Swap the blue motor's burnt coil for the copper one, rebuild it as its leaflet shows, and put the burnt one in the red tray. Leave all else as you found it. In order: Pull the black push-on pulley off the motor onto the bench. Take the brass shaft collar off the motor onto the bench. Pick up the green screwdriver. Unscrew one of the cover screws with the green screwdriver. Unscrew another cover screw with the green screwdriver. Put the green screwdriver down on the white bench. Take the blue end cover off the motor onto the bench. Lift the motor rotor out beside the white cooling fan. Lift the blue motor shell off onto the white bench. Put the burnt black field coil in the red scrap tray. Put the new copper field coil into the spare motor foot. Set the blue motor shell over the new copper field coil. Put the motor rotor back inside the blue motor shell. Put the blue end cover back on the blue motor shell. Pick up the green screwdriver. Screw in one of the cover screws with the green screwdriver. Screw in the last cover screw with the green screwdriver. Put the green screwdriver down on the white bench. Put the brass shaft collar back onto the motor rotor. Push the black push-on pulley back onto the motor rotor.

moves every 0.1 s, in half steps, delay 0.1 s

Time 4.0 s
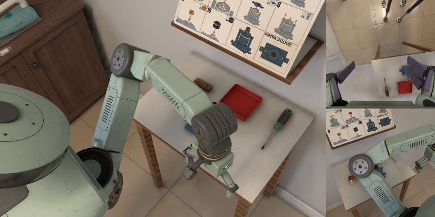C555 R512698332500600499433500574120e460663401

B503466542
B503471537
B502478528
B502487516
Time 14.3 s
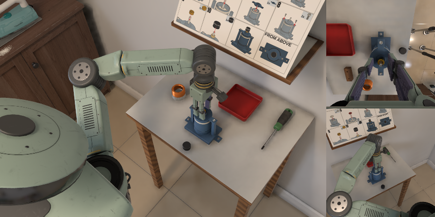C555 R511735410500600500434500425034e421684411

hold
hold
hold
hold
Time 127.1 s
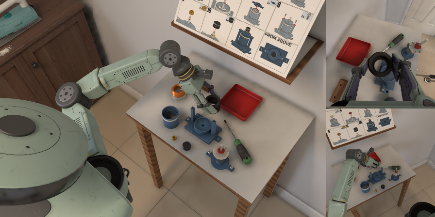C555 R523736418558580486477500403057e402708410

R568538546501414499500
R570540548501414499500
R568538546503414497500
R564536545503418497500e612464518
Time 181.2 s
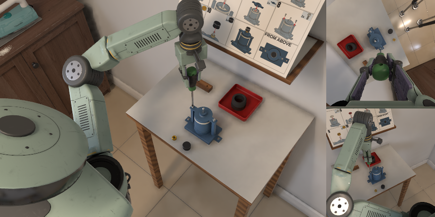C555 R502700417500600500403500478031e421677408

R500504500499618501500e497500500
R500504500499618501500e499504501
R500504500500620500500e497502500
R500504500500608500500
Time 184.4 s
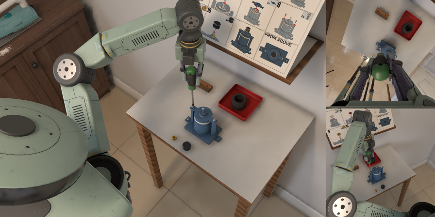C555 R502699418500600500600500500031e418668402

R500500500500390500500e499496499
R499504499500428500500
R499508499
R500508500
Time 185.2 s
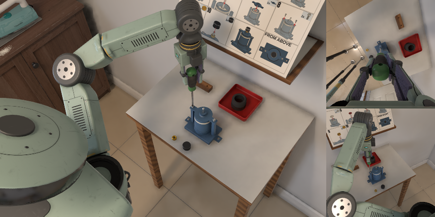C555 R502700417500600501598499522031e418671404

R501504501499620501500
R501504501499622501500e510530518
R501504501499622501500e504516507
R500504500500622500500e499504501
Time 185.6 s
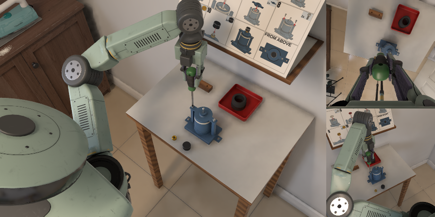C555 R502700418500600500586500449031e420677407

R500504500500622500500e497502500
R500504500499620501500e500500500
R501504501499620501500e500500500
R503504500499622501500e503504503
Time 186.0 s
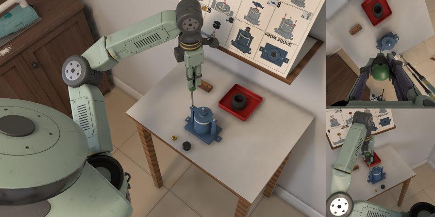C555 R502700418500600500508500400031e420677408

R500504500499622501500e500500500
R500504500500620500500e500506503
R500504500499620501500e499504501
R500504500499620501500e497496497
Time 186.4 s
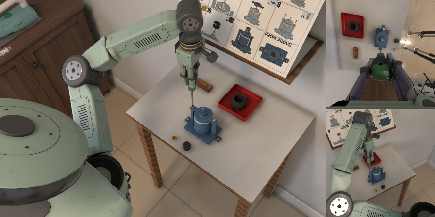C555 R502701418500600500429500429031e421677408

R500504500499620501500e500502500
R500504500500620500500e499502501
R500504500499622501500e501504501
R500504500499620501500e500502500
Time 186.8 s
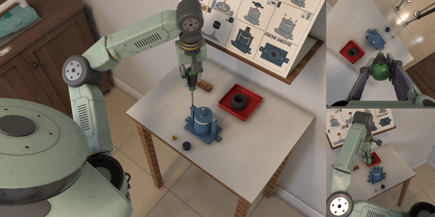C555 R502701418500600500400500507031e421677408

R500504500500620500500e500502500
R500504500500620500500e501506504
R500504500500612500500
R501504499500574500500
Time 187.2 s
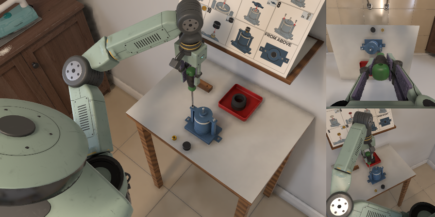C555 R502701417500600500439500579031e421679409

hold
R500504500500506500500
hold
hold
R501496501
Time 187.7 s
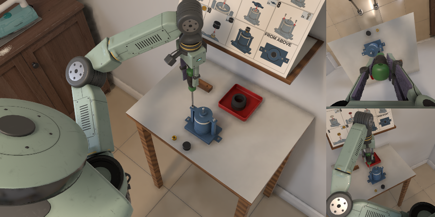C555 R502701417500600501449499586031e422680409

R501490501500494500500
R500490500500454500500
R500494497500410500500e486460478
R501498499500384500500
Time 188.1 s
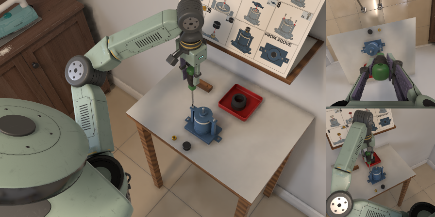C555 R502699417499600500425499566031e421676407

R501500501501380499500
R501500501500382497500
R499498501500382497500e491478484
R500498500501382499500e497496497
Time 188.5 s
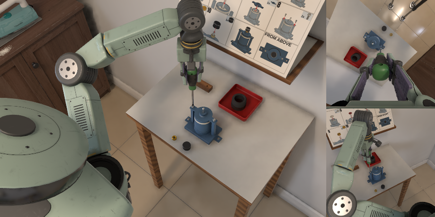C555 R502699417500600500400500496031e419669403

R501500501500382500500e500500500
R500500500500382500500e499498499
R499500501500384500500e500504503
R500498500501384499500e500506503
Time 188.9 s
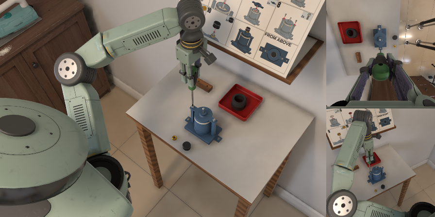C555 R502699418500600500438499422031e419668402

R501500501501382499500e499500499
R500500500501380499500e499502501
R499500501500380500500e496498498
R499500501499382499500e496494496
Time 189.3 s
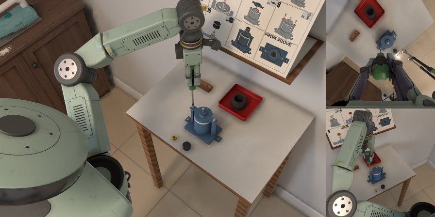C555 R502699418500600500517500402031e419668402

R499500501500380500500e497502500
R499498499501380499500e499504501
R499500499501380499500e499498499
R500500500500384500500e500500500
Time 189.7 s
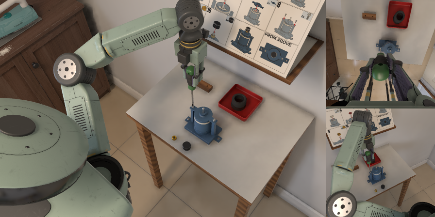C555 R502699418501600500591500458031e418668402

R500500500500382500500e503504503
R500500500500382500500e500500500
R499500499500388500500e500504503
R499502499500430500500
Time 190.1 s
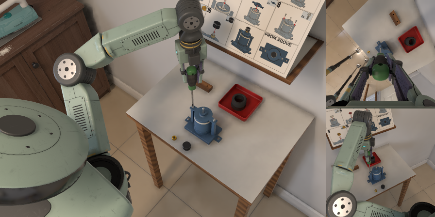C555 R502699418500600500595500531031e418668402

R500508500500472500500
R500510500
R500508500500508500500
R500506500500548500500
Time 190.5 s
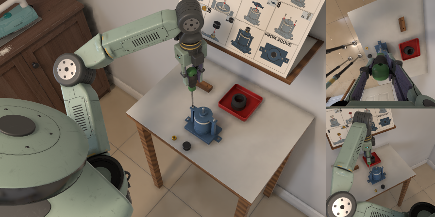C555 R502701418500600500587500549031e418669403

R501504501500590500500
R501504501499616501500
R501504501499620501500e513540523
R500504500500620500500e504518510
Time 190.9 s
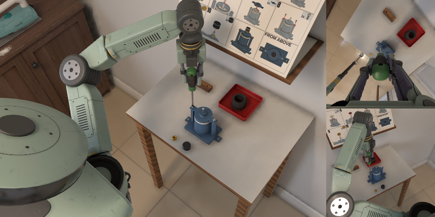C555 R502701418500600500599500489031e420675406

R500504500499622499500e500510506
R501504501499622501500e500506503
R501504501499622501500e501502501
R501504499499622501500e500502500
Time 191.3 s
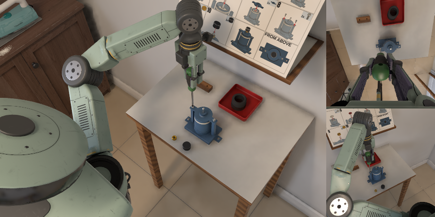C555 R502701418500600500549500413031e421677408

R501504499500622500500e497498497
R501504499499622501500e499500499
R500504500499620501500e503504503
R500504500499622501500e499502501
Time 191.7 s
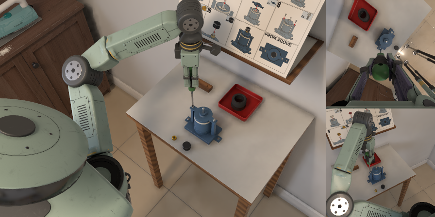C555 R502701418500600500465500406031e421677408

R500504500499620501500e500506503
R500504500499622501500e500502500
R500504500499624501500e499496499
R500504500499622501500e501502501
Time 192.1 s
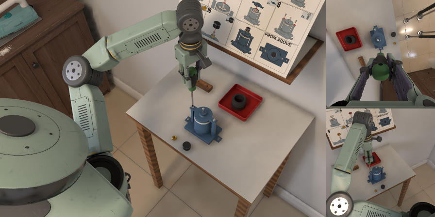C555 R502701418500600500411500455031e421677408

R500504500500622500500e497500500
R500504500501622501500e501504501
R500504500500618503500e500502500
R500504500500622503500e504510504
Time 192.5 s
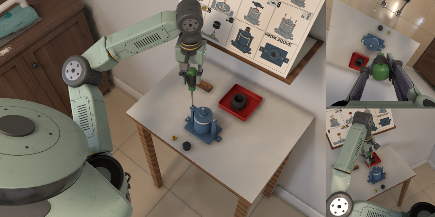C555 R502701417500600500408500538031e420677408

R500504500499612501500e499502501
R500504500500574500500
R500504500500532500500
hold
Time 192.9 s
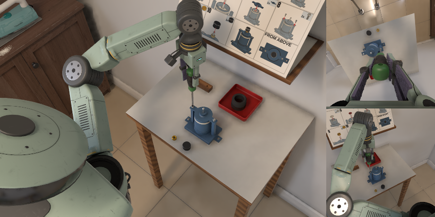C555 R502701417500600501449499586031e421678408

hold
R500496500
R500490500500492500500
R501490499500452500500e495472486
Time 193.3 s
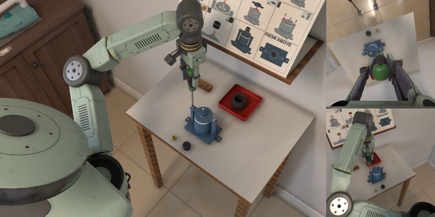C555 R502700417500600500449500586031e421678408

R501494499500408500500e489458475
R501498501501386499500
R501500501501384499500e490470480
R500500500500382497500e492478485
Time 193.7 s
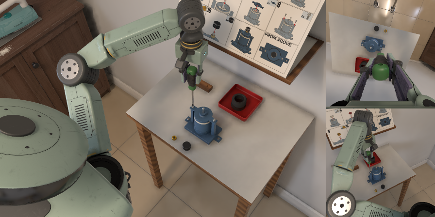C555 R502699418499600500408499538031e419671404

R500498500499382499500e497494494
R499498501500382500500e500500500
R501500501500380500500e500500500
R500500500501380499500e499502501
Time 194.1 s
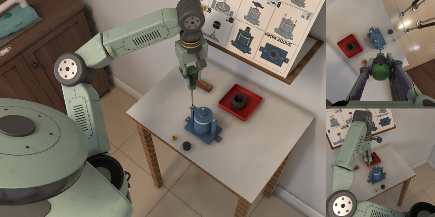C555 R502699418499600500411499455031e419668402

R500500500501384499500e500506503
R499500501501380499500e497496497
R499500501500382500500e499496499
R500498500500380500500e499500499
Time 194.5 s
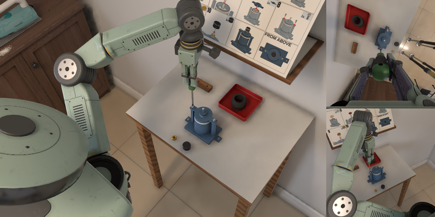C555 R502699418500600500485500401031e418668402

R500500500500380497500e499500499
R500500500501380499500e497502500
R499498499500380500500e500504503
R499500499500380500500e500500500
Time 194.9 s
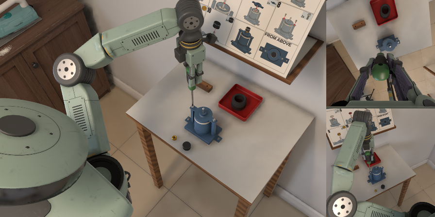C555 R502699418500600500557500418031e418668402

R500500500500382500500e497500500
R500500500501380499500e500504503
R500500500501382499500e499502501
R500500500500382500500e499498499
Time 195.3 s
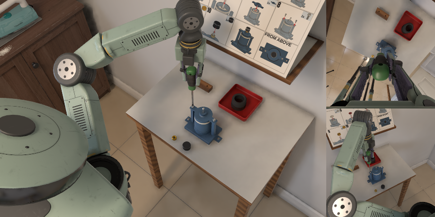C555 R502699418500600501600500499031e418669402

R500500500499386499500e499494496
R500504500500430500500e500506503
R500506500500472500500e501516510
R500508500
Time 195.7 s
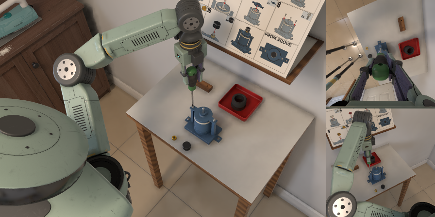C555 R502700418500600500586500551031e418669403

R500510500500508500500
R500506500500548500500
R500504500500592500500e505528517
R501504501499614501500
